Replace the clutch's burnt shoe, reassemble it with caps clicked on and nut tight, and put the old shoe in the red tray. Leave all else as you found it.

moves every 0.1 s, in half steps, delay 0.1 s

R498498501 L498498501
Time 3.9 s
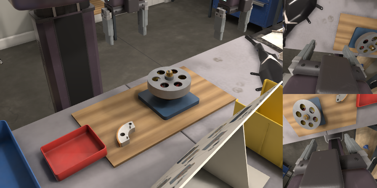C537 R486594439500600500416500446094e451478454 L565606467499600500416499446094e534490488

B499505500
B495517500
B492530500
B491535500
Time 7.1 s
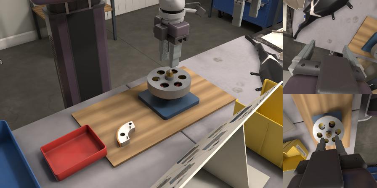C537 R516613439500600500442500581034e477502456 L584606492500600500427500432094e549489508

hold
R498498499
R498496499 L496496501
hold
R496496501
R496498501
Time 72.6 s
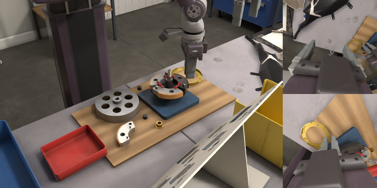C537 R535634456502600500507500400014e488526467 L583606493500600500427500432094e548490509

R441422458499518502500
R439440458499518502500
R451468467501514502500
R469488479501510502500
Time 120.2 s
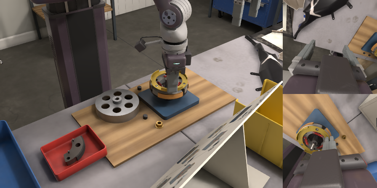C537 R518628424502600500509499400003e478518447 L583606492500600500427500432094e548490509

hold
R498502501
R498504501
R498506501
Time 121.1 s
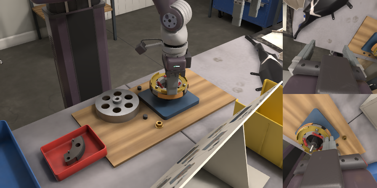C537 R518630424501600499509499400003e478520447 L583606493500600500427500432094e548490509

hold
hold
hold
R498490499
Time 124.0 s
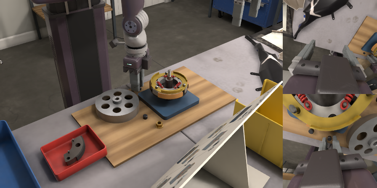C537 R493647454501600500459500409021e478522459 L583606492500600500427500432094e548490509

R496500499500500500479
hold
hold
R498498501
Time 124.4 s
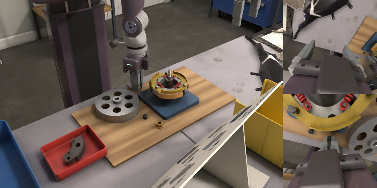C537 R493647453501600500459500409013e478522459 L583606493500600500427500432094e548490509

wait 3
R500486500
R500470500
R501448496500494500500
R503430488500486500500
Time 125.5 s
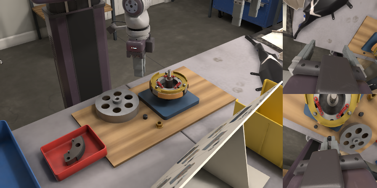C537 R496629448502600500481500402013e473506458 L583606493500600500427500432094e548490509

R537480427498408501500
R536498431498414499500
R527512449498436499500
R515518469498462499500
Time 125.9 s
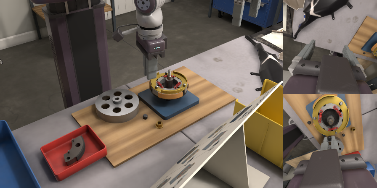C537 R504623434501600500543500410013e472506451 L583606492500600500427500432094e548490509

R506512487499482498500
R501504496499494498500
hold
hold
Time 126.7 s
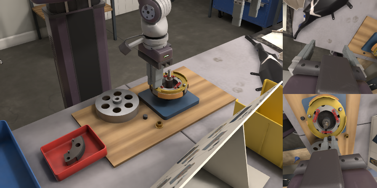C537 R506627430501600500558499419013e474511449 L583606493500600500427500432094e548490509

hold
hold
hold
R498502501
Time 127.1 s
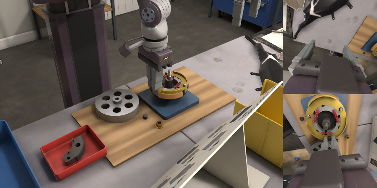C537 R506629430501600500558499419013e474512448 L583606493500600500427500432094e548490509

R498508499
R498510499
R498508501
R498508501
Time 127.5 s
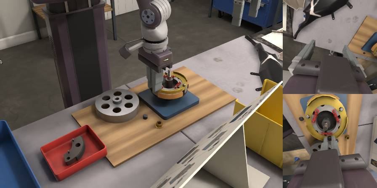C537 R506630430501600500558499419013e474513448 L583606493500600500427500432094e548490509

hold
hold
R498504501
R498500501
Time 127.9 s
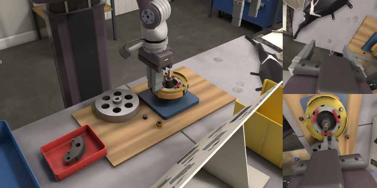C537 R506630430501600500558499419013e474513448 L583606493500600500427500432094e548490508

R498498501
R498496501
hold
hold
R498496501500500500510
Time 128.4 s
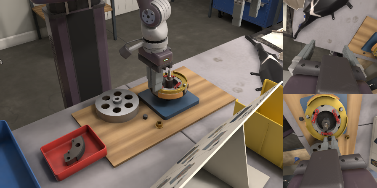C537 R506630430501600499558499419013e474513448 L583606492500600500427500432094e548490509

R498496501500500500508
hold
hold
R496490499
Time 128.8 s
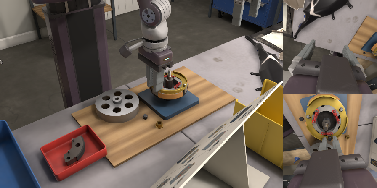C537 R506629430501600499558499419021e474513448 L583606493500600500427500432094e548490509

R498478499
R497468510500512500500
R497462526500530500500
R497466547500554500500
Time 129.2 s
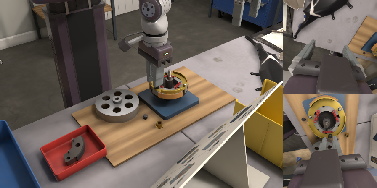C537 R506625431501600499553499415021e473509449 L583606492500600500427500432094e548490509

R498474566500578500500
R497490578502592501500
R497504582502596499500
R496524580502594499500
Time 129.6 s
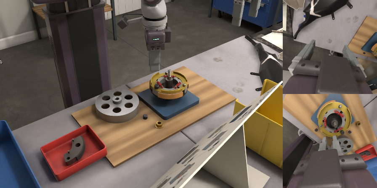C537 R506621445501600499498499400021e474503458 L583606493500600500427500432094e548490509

R496544574502588499500
R496562559502570499500
R496576543502550501500
R497572526502528501500
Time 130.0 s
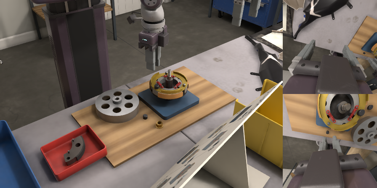C537 R506631459501600499444500417021e478508466 L583606493500600500427500432094e548490509

R497554512501512498500
R497532503501504498500
hold
R498502501
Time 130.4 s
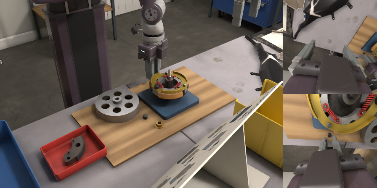C537 R506641461501600500436500423021e482519467 L583606492500600500427500432094e548490509

hold
hold
R498510499
R498520499
R498524501
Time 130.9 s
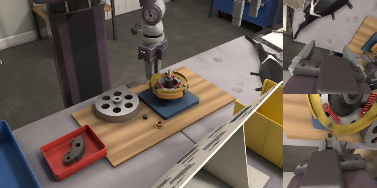C537 R506642461501600500437500423021e482520467 L583606493500600500427500432094e548490509

R498522501
R498512501
hold
R498498499
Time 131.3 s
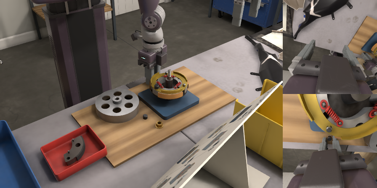C537 R506647462501600500437500423021e483524467 L583606493500600500427500432094e548490509

R498498499501500498479
hold
hold
hold
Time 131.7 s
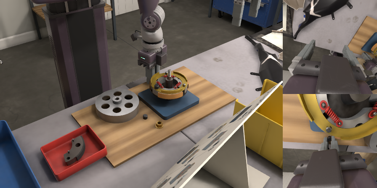C537 R506647461501600500437501423013e482524467 L583606493500600500427500432094e548490509

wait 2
R498484501
R498466499500502500500
R501438496500508500500
R507418491500518500500
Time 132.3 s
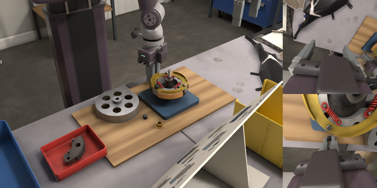C537 R506643461502600500436501423013e482521467 L583606492500600500427500432094e548490509

R513412483499536502500
R522422475499556502500
R531448465500574500500
R532474459502582501500
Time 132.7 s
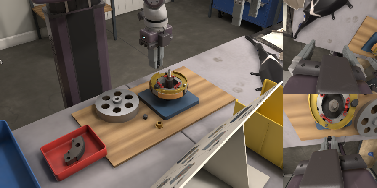C537 R509626458502600499419501441013e478507466 L583606493500600500427500432094e548490509

R526498466502570501500
R519512476500548500500
R509510490498524499500
R501502498499508498500
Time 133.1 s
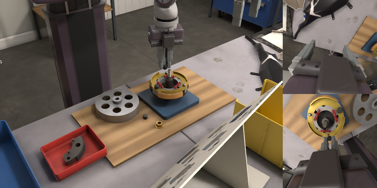C537 R515625451500600500401500487013e479509463 L583606492500600500427500432094e548490509

hold
hold
R501504502
R503508505
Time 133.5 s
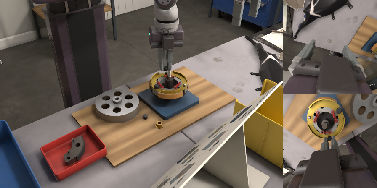C537 R515625451501600500400501490013e479509462 L583606493500600500427500432094e548490509

R501512504
R499514504
R498508501
hold
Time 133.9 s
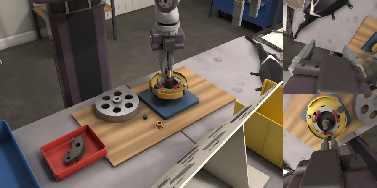C537 R516628451501600500400501490013e480512463 L583606493500600500427500432094e548490509

hold
hold
R498504501
R498508501
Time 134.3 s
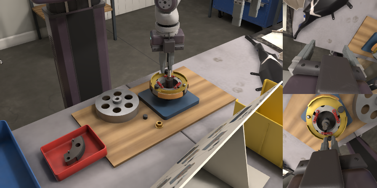C537 R516629451501600500400501490013e480512463 L583606493500600500427500432094e548490509

R498510499
R498508499
R498508499
hold
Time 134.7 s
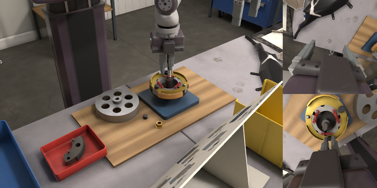C537 R516630451501600499400501490013e481513463 L583606493500600500427500432094e548490509

hold
R496504499
R496500499
R498496499
hold
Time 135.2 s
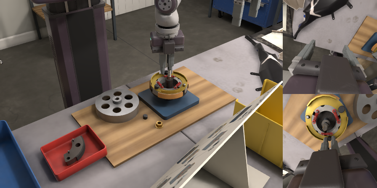C537 R516630451502600500400501490013e481513462 L583606493500600500427500432094e548490508

hold
R498494499498500499510
R498494499500500500508
hold
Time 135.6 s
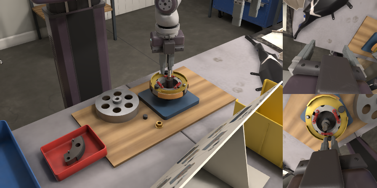C537 R516630451501600499400501490013e481513463 L583606493500600500427500432094e548490509

R496498501
R496496501
R498482501
R497464497498496499500
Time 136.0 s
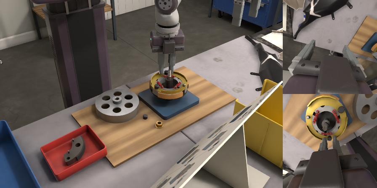C537 R516629451501600500400501490021e480512463 L583606492500600500427500432094e548490509

R490450485498486499500
R482444468500472500500
R473454442499452502500
R462472421499434502500
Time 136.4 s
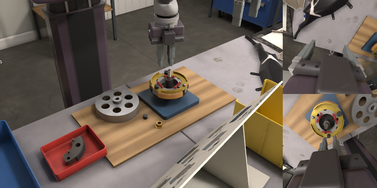C537 R514620448502600499402502480021e477505461 L583606493500600500427500432094e548490509

R455500408499422502500
R456522406499420502500
R458546413499426502500
R462566423498434501500
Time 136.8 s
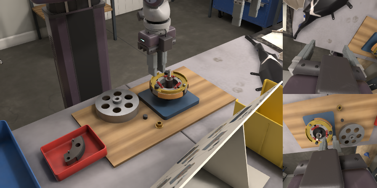C537 R506618430501600500426501433021e471504450 L583606492500600500427500432094e548490509

R469582441498450499500
R478586460498466499500
R488572478498480499500
R494550492
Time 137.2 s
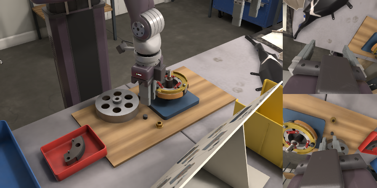C537 R500634417501600500456501410021e471518439 L583606492500600500427500432094e548490509

R496524499
R496508501
R498500501498500499500
hold
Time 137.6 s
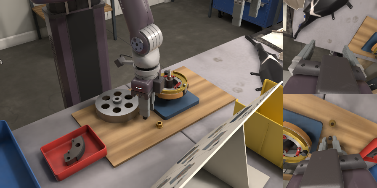C537 R500641416501600500459500409021e471524438 L583606493500600500427500432094e548490509

R498498499
hold
hold
R498510501
R498520501
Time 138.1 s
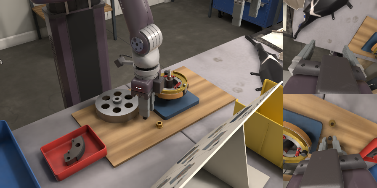C537 R500641415501600499459499409021e471524438 L583606492500600500427500432094e548490509

R498524499
R498522499
R498512501
hold
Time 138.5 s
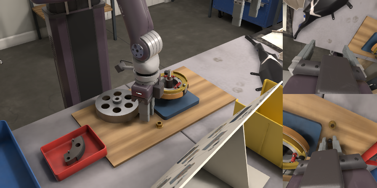C537 R500646415501600499459499409021e472529438 L583606492500600500427500432094e548490509

R498498501
R498498499500500500479
hold
hold
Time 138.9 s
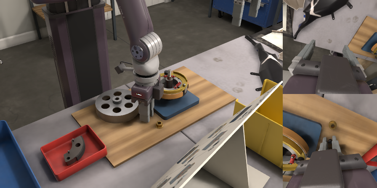C537 R500647416501600499459499409013e472530438 L583606493500600500427500432094e548490509

hold
hold
hold
R498486501
R499468502
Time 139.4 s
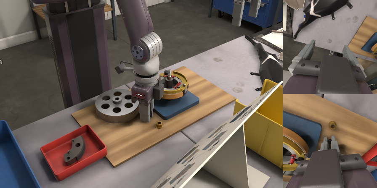C537 R500647415501600499459499409013e472530438 L583606493500600500427500432094e548490509

R505444504
R514426510
R534416520
R551420531
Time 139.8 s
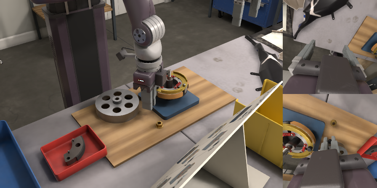C537 R502634417501600499459499409013e471520440 L583606492500600500427500432094e548490509

R570438541
R583458546
R586482549
R581498546
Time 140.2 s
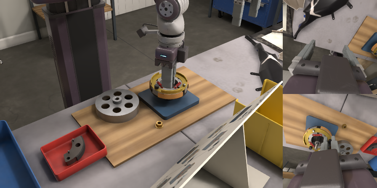C537 R518622426500600499459499409013e476513448 L583606493500600500427500432094e548490509

R559512535
R535518522501500496500
R514514510
hold
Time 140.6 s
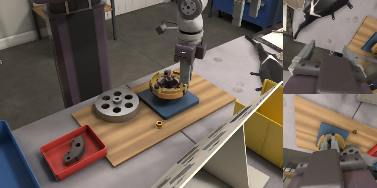C537 R529625432501600499459500409013e482520453 L583606493500600500427500432094e548490509

R498498501
hold
hold
R498504499
R498510499
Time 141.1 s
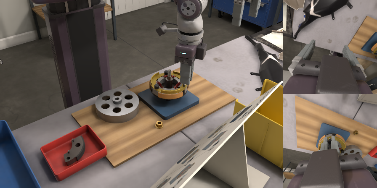C537 R529625432501600500459500409013e482521453 L583606493500600500427500432094e548490509

R498512501
R498512501
hold
hold
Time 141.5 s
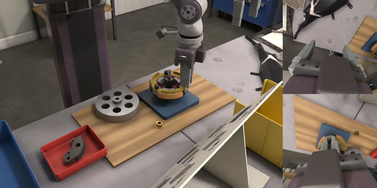C537 R529628432501600500459500409013e483523453 L583606492500600500427500432094e548490509

hold
R498504499
R498508499
R498508499
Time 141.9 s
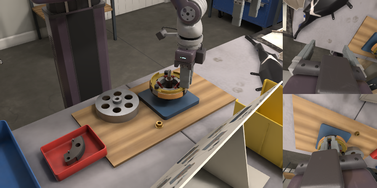C537 R529629432501600500459500409013e483524453 L583606493500600500427500432094e548490509

R498508499
R498510499
hold
R498508499
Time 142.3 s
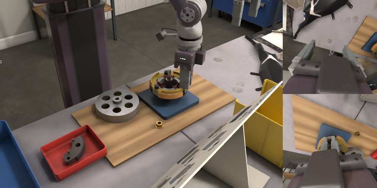C537 R529630432501600500459500409013e483525453 L583606493500600500427500432094e548490509

hold
hold
R498504499
R498500499
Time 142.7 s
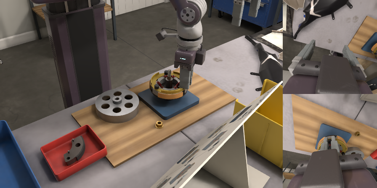C537 R529630432501600500459500409013e483525453 L583606493500600500427500432094e548490508

R498496499
hold
R498494499
hold
